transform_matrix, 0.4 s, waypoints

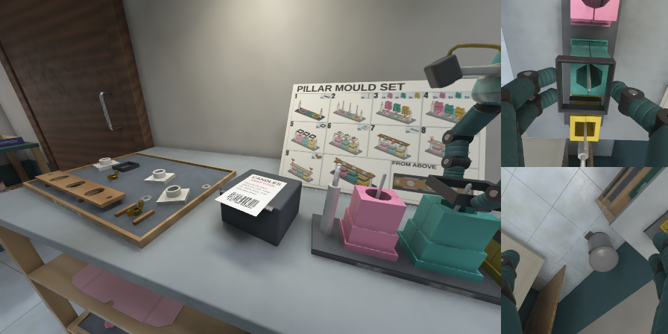R 331 -336 316, 0 0 -100, 42 91 0, 126, tips 0 -75 146, 12 74 147, -12 74 147. L 478 -29 131, -1 1 -100, 94 35 -1, 48, tips 0 33 145, 12 -33 147, -12 -33 147. Base. Head 40 22. Camera 179 60 221, 71 60 -37, 64 -76 0
right matrix: -0.907 0.421 0.001 0.331 0.421 0.907 0.000 -0.336 -0.001 0.000 -1.000 0.316; gripper: 0.126; thumb: 0.000 -0.075 0.146; index: 0.012 0.074 0.147; middle: -0.012 0.074 0.147
left matrix: -0.351 0.936 -0.012 0.478 0.936 0.351 0.005 -0.029 0.009 -0.009 -1.000 0.131; gripper: 0.048; thumb: 0.000 0.033 0.145; index: 0.012 -0.033 0.147; middle: -0.012 -0.033 0.147
base: 0.000 0.000 0.000
head: 0.700 0.382

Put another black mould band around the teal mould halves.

right matrix: -0.907 0.421 0.001 0.331 0.421 0.907 0.001 -0.335 -0.001 0.001 -1.000 0.316
left matrix: -0.350 0.937 -0.004 0.478 0.937 0.350 -0.002 -0.028 0.000 -0.004 -1.000 0.119; gripper: 0.033; thumb: 0.000 0.023 0.144; index: 0.012 -0.025 0.146; middle: -0.012 -0.025 0.146
